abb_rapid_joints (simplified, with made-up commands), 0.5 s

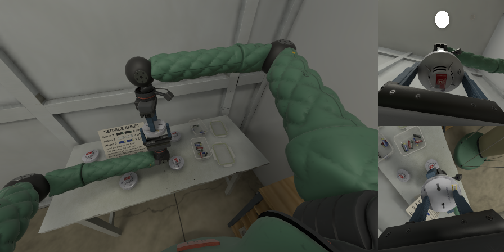R joints 100 32 -92 124 100 -89 14, 571 -1 405, -3 -1 -100, -97 22 2, 57. L joints 57 30 -95 110 -125 -100 -84, 569 -1 377, 0 0 100, 0 -100 0, 99. Torso joints 753. Base. Head -17 42. Camera 145 -25 758, 70 -22 -68, -29 -96 0
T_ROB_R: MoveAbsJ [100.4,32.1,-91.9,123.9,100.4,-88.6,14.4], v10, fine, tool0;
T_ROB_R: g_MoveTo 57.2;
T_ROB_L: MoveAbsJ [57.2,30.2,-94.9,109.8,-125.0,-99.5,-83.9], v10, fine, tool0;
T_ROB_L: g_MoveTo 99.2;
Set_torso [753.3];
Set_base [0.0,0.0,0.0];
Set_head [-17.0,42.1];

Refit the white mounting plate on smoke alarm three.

T_ROB_R: MoveAbsJ [100.7,32.1,-92.2,123.9,100.5,-88.3,23.3], v10, fine, tool0;
T_ROB_R: g_MoveTo 47.2;
T_ROB_L: MoveAbsJ [57.3,30.2,-94.8,109.9,-124.9,-99.4,-84.1], v10, fine, tool0;
T_ROB_L: g_MoveTo 89.2;
Set_head [-16.9,42.0];
